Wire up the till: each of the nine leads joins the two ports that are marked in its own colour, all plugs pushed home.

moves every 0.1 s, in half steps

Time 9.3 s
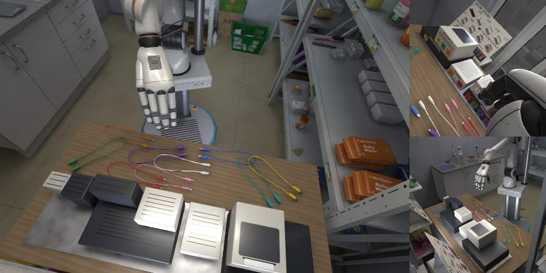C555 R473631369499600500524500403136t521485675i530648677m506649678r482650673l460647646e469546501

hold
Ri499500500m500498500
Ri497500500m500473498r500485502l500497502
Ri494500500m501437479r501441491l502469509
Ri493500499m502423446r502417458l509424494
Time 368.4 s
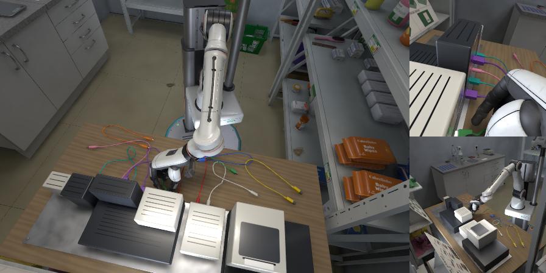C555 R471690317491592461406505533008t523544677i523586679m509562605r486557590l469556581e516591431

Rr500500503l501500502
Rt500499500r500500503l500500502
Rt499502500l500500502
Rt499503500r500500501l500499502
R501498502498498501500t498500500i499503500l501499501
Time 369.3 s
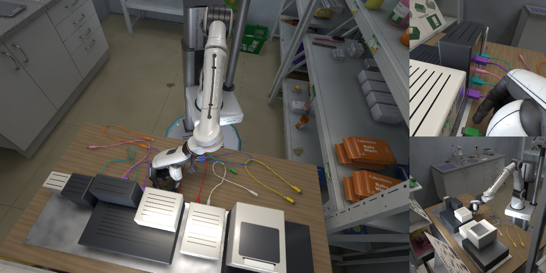C555 R471691317493589456403504524014t521541676i522591678m509562605r486557594l470555584e516590435

R501506502482478505500
R498506501483476507500
R497506499483476507500
R497508499482478505500
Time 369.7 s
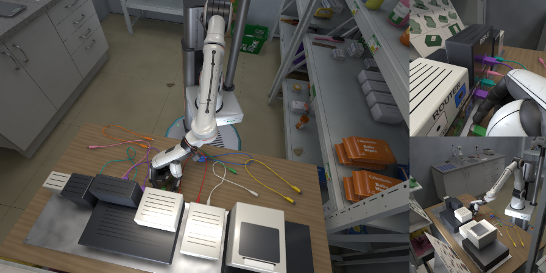C555 R472692316498583444400502506013t521542677i522591678m509562605r486557594l470555584e516588443

R497506499486482504500
R500504500491488504500
R500500500494494502500
hold
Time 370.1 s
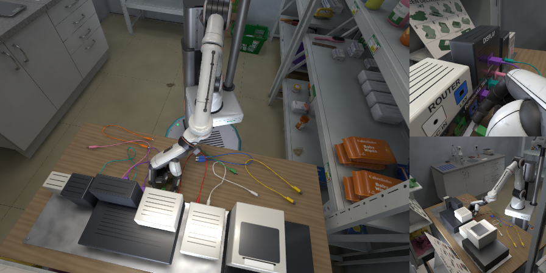C555 R472693315502578438400500496013t521542677i522591678m509562605r486557594l470555584e516588445

hold
R501476509510502501500
R502452518522504500500
R505442526526504499500
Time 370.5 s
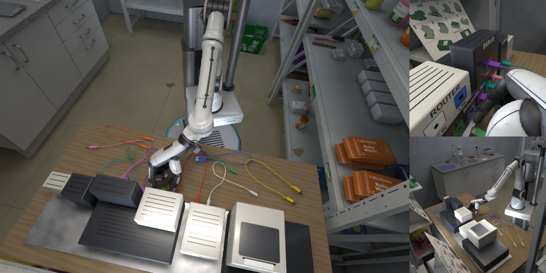C555 R472688317501582443400500498013t521542677i522591678m509562605r486557594l470555584e516587448

R507448543531504499500
R509454557533504499500
R508472540523502499500
hold
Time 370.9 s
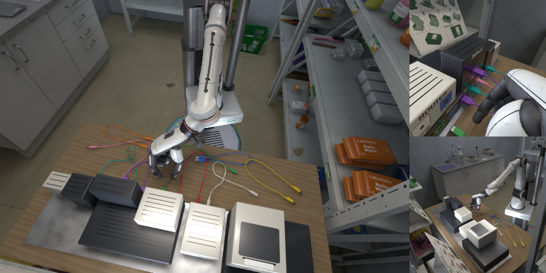C555 R473679327499592460400500501013t521542677i522591678m509562605r486557594l470555584e517587454

hold
hold
hold
Rt500494501i499509502
Rt499477503i498527504
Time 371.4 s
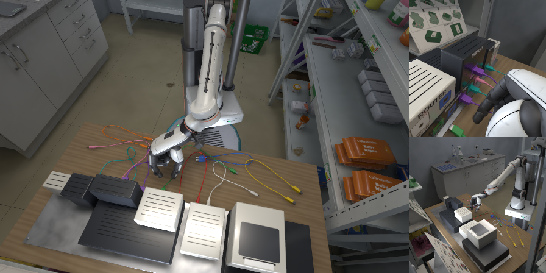C555 R473680327500592461400500501015t521541677i522593678m509562605r486557594l470555584e517587454

Rt500458502i499540502
Rt501455498i501541497
Rt501466495i502530495
hold
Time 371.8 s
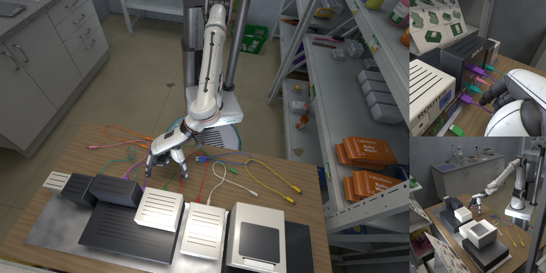C555 R473680327500592461400500501089t522492677i522642678m509562605r486557594l470555584e517587454

hold
Ri500502499
hold
hold
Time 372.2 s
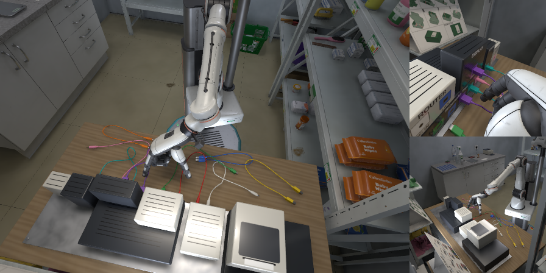C555 R473680327500592461400500501099t522485675i522648676m509562605r486557594l470555584e517587454

hold
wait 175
R499500503t500501500i499492502
R499502503t500507501i499485502
R498502501498500501500t500512501i500482502
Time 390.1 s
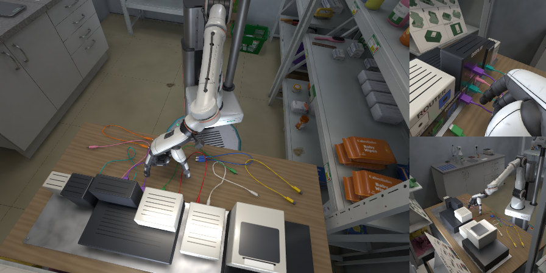C555 R473680328500592461400500501089t522489676i521637678m509562605r486557594l470555584e517587454

R498504501t500515501i500487501
R501504502497502499500t500513500i500488500
R501504502t500512500i500489500
R499504503t500512500i500490500
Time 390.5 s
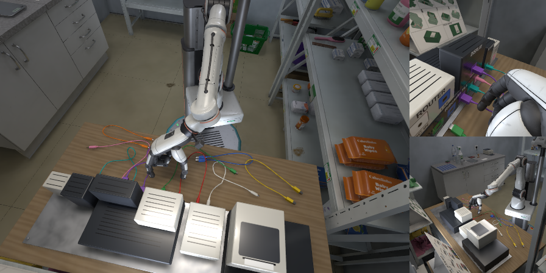C555 R473681328499591459400500501063t522506677i521621678m509562605r486557594l470555584e517587454

R499504503498500501500t500512500i500489496
Rt500511500i500489491
R499502503498500501500t500509497i501488483
R499504503497502499500t500509491i502489483
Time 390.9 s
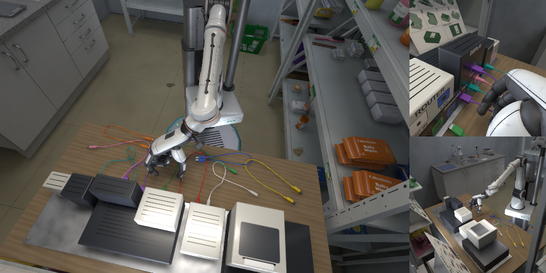C555 R473682328499591459400499501044t522519676i522606668m509562605r486557594l470555584e517587454

R499504503497502499500t501511482i502490488
Rt500507486i501490495
R498502501498500501500t500504490i501494499
R498504501t501507494i501495500
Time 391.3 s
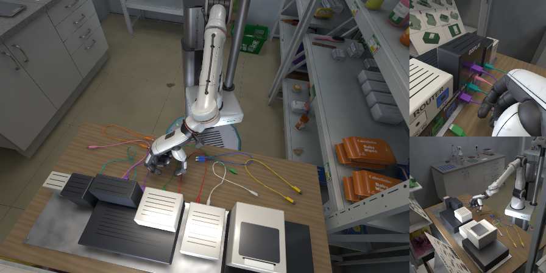C555 R473683328498590457400499502026t523530658i524593656m509562605r486557594l470555584e517587454

R501504502498500501500t501511495
R501502502497502499500t502510497
R499502503t500496501
R498502501498500501500t500499499i500495498m500500498r500500498l500501498
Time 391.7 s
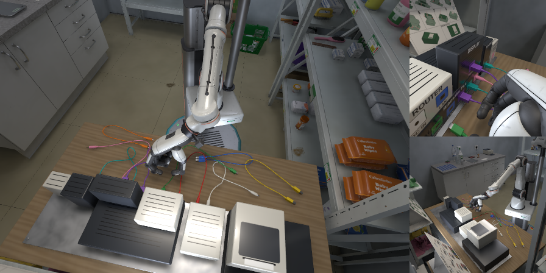C555 R473683328498590456400500503016t524539655i525591656m509562605r486557594l470555584e517587454

R498502501498500501500t500502500i499500500m500500501r500499500l500500501
R501502502t500504499i500499500m500500501r500500501l500500501
R499502503498502501500t501507499i501496499m500500498r500501498l501500498
R499502503t500501500i500499500m500501500r500501500l501500500
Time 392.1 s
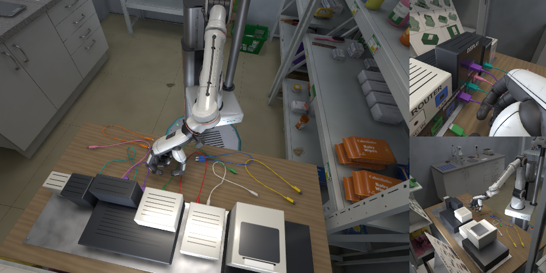C555 R473684328497589455400499503013t524541654i525589656m509561604r486557593l470556584e517587454

R499504503497500499500t500501501i499502501r500500501
R501504502497500499500i499504501
hold
R500500500498502501500
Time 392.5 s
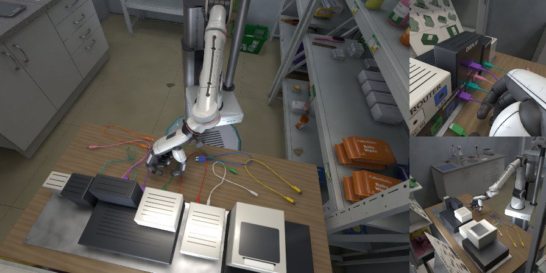C555 R473685328497588453400499504014t524542655i524591656m509562605r486557594l470555585e517586455

R498502501t500500499
R499504503498500501500
R499502503497500499500
hold
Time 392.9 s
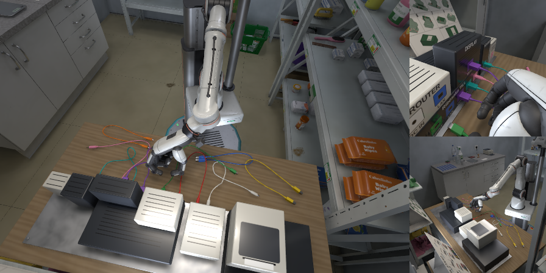C555 R473686329497588452400499504014t524542654i524591656m509562605r486557594l470555585e517586455

R498502501498502501500
hold
R501504502498500501500
R501502502497500499500
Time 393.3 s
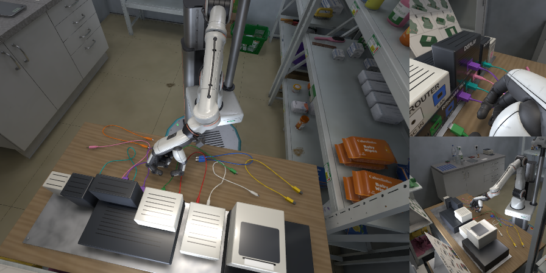C555 R472686329496587451400498505014t524542654i524591656m509562605r486557594l470555585e517586455

R499502503
hold
R498502501498500501500
R500502500
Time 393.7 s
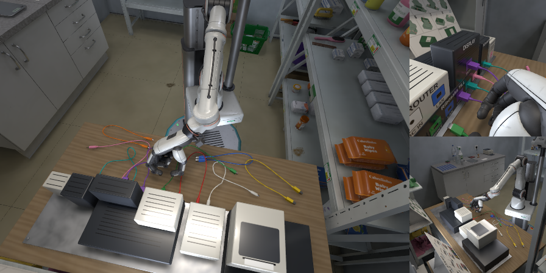C555 R472687329496587450400498505014t524542654i524591656m509562605r486557594l470555585e517586455

R501504502496502501500
R499516506489506502500
R498528508483508504500
R498538508481508503500
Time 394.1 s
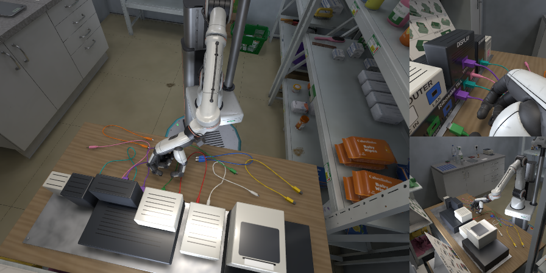C555 R472691329492582443401497510014t524542654i524591656m509562605r486557594l470555585e517587454

R498538508483506504500
R500524507489504502500
hold
hold
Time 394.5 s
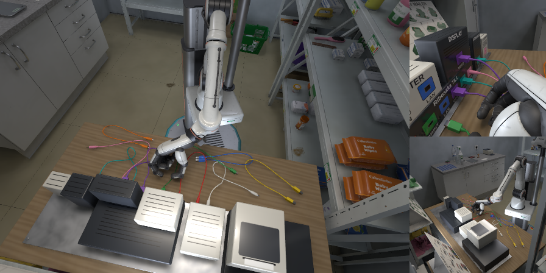C555 R472695330490578438401497512014t524542654i524591656m509562605r486557594l470555585e517587452

hold
R496498486506500498500
R491498472512500499500
R488500457518500498500
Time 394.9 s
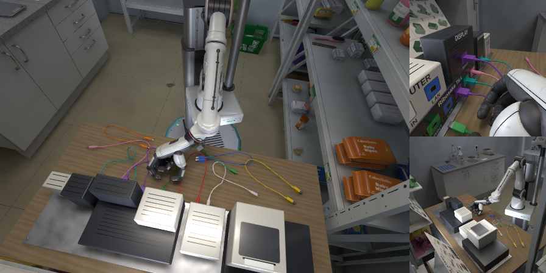C555 R471695326490582443401496512014t524542654i524591656m509562605r486557594l470555585e517587449

R489506452519500497500
R489520459521500498500
R494534473521500498500
R497536488516500499500
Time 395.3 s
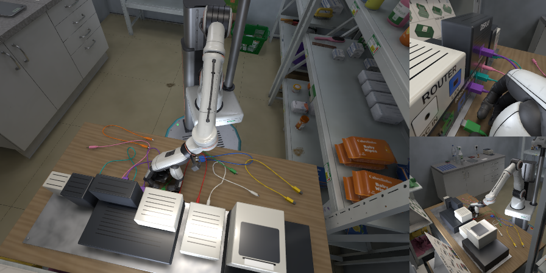C555 R469701319492590456401497512014t524542654i524591656m509562605r486557594l470555585e515590435

R501526497511500498500t500500501
R501514502
hold
R498500501
hold
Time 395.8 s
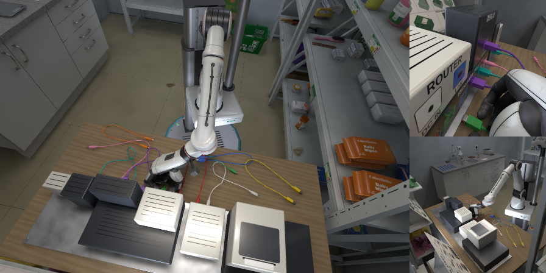C555 R469703319493591459401497512013t525542655i524591656m509562605r486557594l470555585e515591432

Rt500502500i501497500
Rt500505500i501495500
hold
Ri500495500
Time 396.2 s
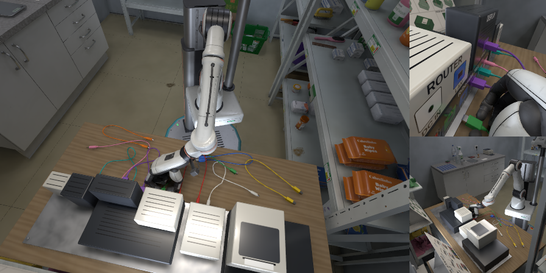C555 R469704319493591459401497512007t525546655i525587657m509562605r486557594l470555585e515591432

Rt499502500i500495500
Ri500495500
Rt499503500i500498500
Rt500501499i501498499r500500499
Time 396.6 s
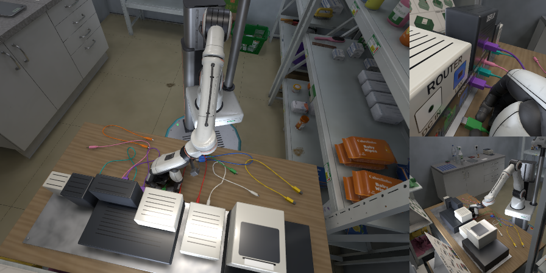C555 R469703319493591459401497512004t525548655i525583657m509562605r486557594l470555585e515591432

Rt500504498i501495498m500500497r500500497l500501497
Rt500506497i501492496m500499495r500500496l501500496
Rt500505498i501494497r500500496l501500496
Rt500503499i501496498m500500495r500500496l501501496
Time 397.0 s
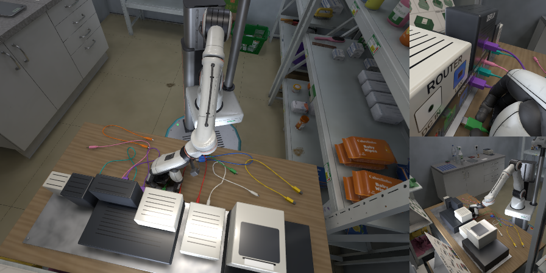C555 R469704319492591459401497512002t525548654i526582656m509561600r486557590l471556580e515591432

Ri500497499m500500496r500500496l500501496
Ri500497499m500500496r500501496
Rm500500496r500501497l500501497
R501500502m500501497r499501498l500501498
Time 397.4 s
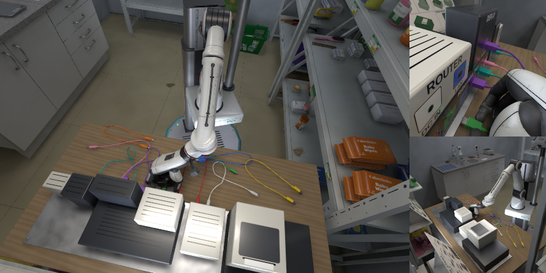C555 R469704319492591459401497512003t525548654i526582657m509562595r486558585l470557576e515591432

R502500506r499502498
R502500513
R503500519i501496498
R503500522
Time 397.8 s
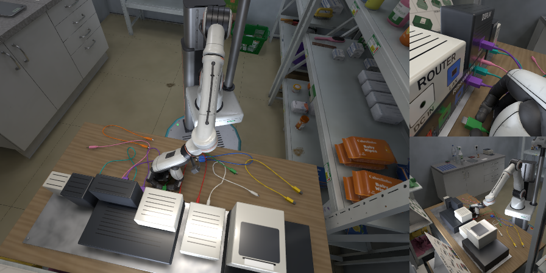C555 R469704321492591459401497512003t525548654i526582657m509563594r486559584l469558576e515590434

R502500518m500500499r500501499
R502500513l500500499
Ri500497499
hold
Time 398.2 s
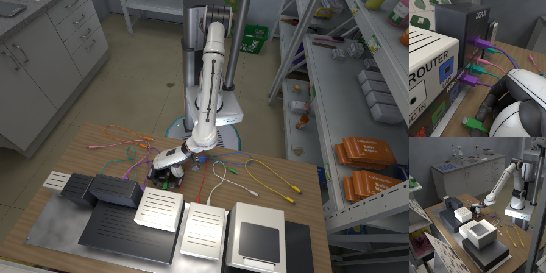C555 R470704324492591459401497512003t525548654i526582657m510563593r486560583l469558575e516590436

R501498502m500500501l501500501
Ri501496498l501500500
Rt500504499m499500500
Rt500502499i500499498m500500502r500499502l501500502
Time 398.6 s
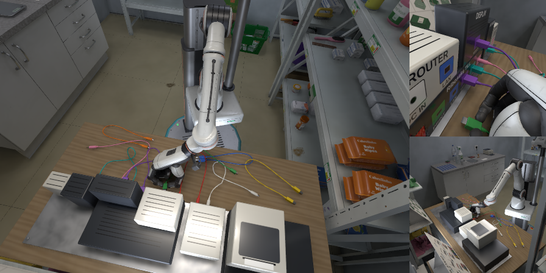C555 R470704324492591459401497512003t525548654i526582657m509563593r486560583l469558575e516590436

Rt500497500i499505500m500499507r500501505l501497504
Rt500494500i499508500m500499506r500498508l501498507
Ri499508500r500500505l500500505
Rt499495501m500500503l500501504
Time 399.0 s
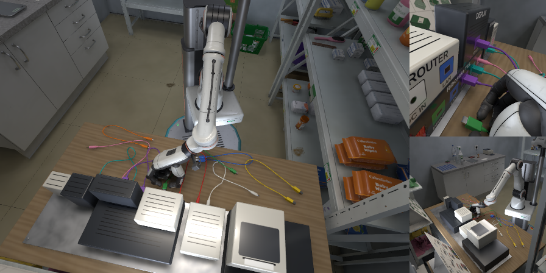C555 R470704324492591459401497512012t525543654i525591656m509562600r486559590l470556582e516590436

Ri500501500m500500503r500500503l500500503
Rm500500503r500499502
Rm500500503
Rm500500503r500499501
hold
Rr500499501
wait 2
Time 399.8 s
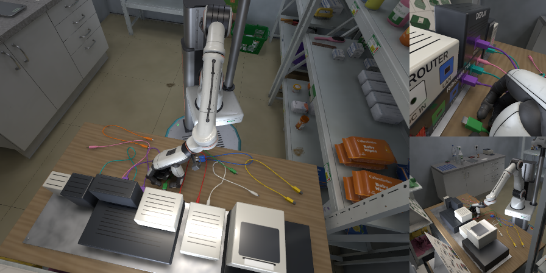C555 R470703324493591459401497512013t524542655i525591656m509561605r486557593l469556584e516590436

R504504502494508499500
R507506500491516497500
R507504500493512497500t500499501
hold
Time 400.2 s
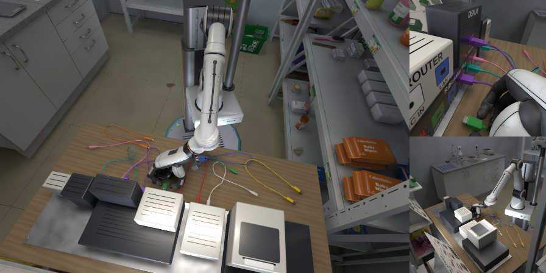C555 R471704324491589456402499519012t524543654i525591656m509561605r486557594l469556584e516590435

hold
hold
Rt500501501i500498500
Rt500504500i500495500
R500504500
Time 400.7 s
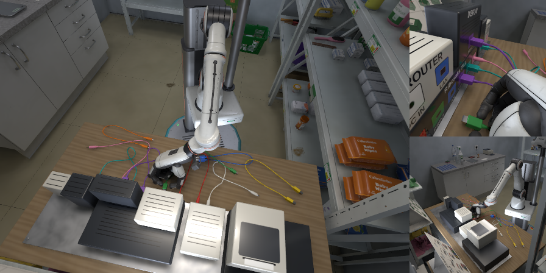C555 R471704324491589456402500519009t525545654i525588656m509561605r486557594l469556584e516590435

Rt500504500i501495500
Ri501496500
Ri500496501
Rt499502500i500496500
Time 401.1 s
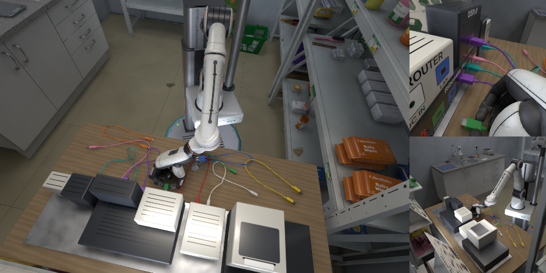C555 R471704324491589456402500519004t525547654i526584657m509561605r486557594l469556584e516590435

Ri500498499
Rt500508497i501492496m500501497r500500497l501500497
Rt501513494i502487493m500499495r500500496l501501496
Rt501514494i503486493m500500495r500500496
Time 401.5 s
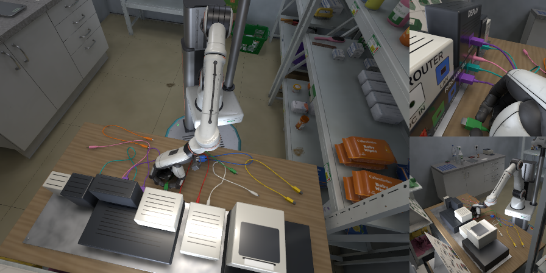C555 R471704324491589456402500519002t525549654i526582656m509562602r486557591l470556582e516590435

Rm500500495r500500496l501501496
Rm500500495r500500496
Rt501514494i502486493m500500496r500501496l501501497
Rm500500496r500501496l500501497
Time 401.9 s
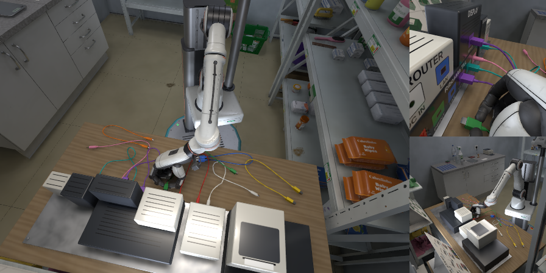C555 R471704324491589456402500519002t525549654i526582656m509561595r486558586l470557577e516590435

Rm500500496
Rt500509496i502492495m500500501r499500500l501499500
Rt499500499i500502499m500500507r499499503l501498505
Rt499494501i499509501m500500507r500499509l500499505
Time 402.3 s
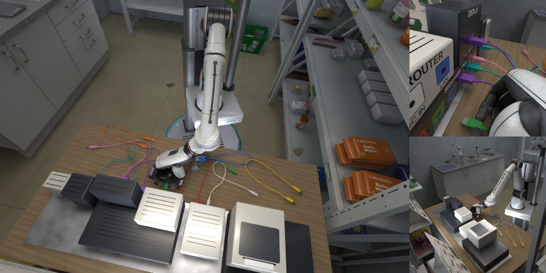C555 R471704324491589456402499519003t525549653i526584655m509561598r486557587l470556579e516590435

Rt499492501i498510501m499500508r500500508l500499504
Rt499492502i498509501m499501506r500501505l500500502
Rt499493502i499507501m500500503r500500502l500500502
Rm500501502l500500503
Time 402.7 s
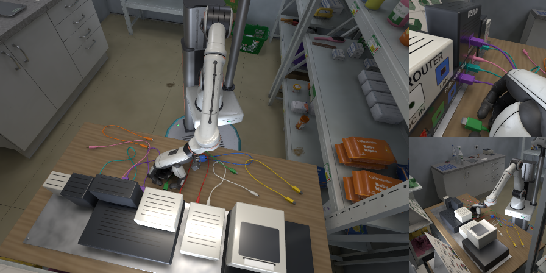C555 R471704324491589456402499519014t525542654i524593656m509562604r486557593l469556582e516590435

Rm500500501
hold
Rt499500501
Rt500505499i500497499m500500499r500501498l501500499
Rt500509498i501493498m500500495r500500496l501500496
R498500501t501513496i502489496r500500496
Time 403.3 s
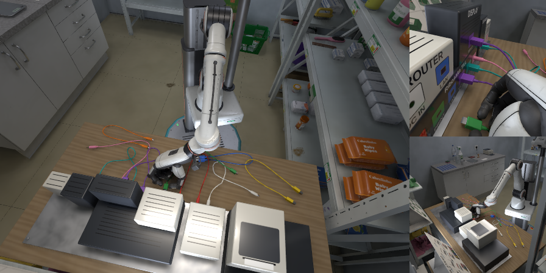C555 R471704324491589456402500519007t525547653i525589655m509562602r486557591l470556582e516590435

R499484503502496499500t500511496i501490496m500500495r500500496l501501496
R501468509504490499500t499492503i499504503m500500503r500500503l500500503
R506462527507484500500t499488504i499507504m500499505r500500503l500500502
R508476526t499488504i499508504l500500502
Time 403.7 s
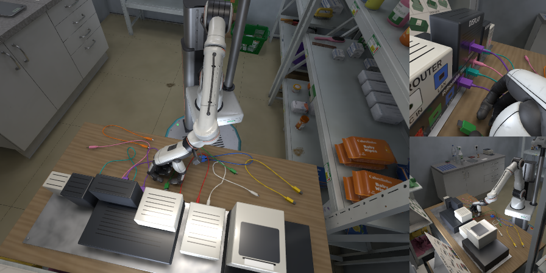C555 R472698327495591459401499511013t524542655i525591657m509561604r486557592l470556583e516588441

Rt499496501i499502501m500501503r499500502l500499502
R501500502t500501499i500499499m500501501
hold
R500498500
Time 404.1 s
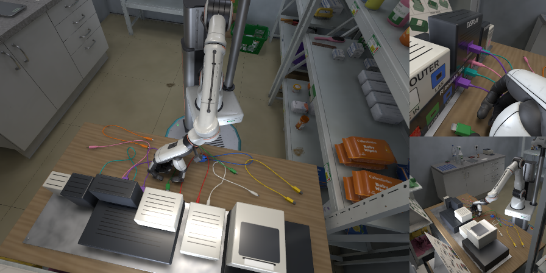C555 R472698328495591459401499511014t524541655i525592656m509562605r486557594l469555584e516588443

R501496487497494499500t500501500
R504492473494488499500
R502506474493484500500
R500526486493482500500
